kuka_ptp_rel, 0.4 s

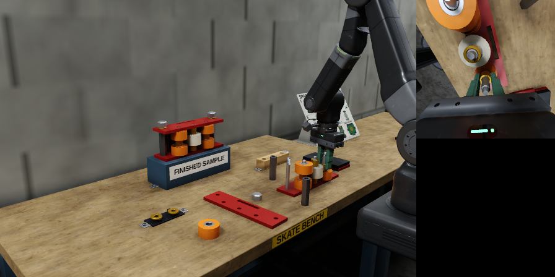R joints 8 37 111 0 32 -85, 416 -114 60, 0 0 -100, 98 -21 0, 24. Torso joints 510. Base. Camera -263 1031 504, 72 -64 -26, -67 -74 -1

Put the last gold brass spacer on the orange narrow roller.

GRIP(36.8)
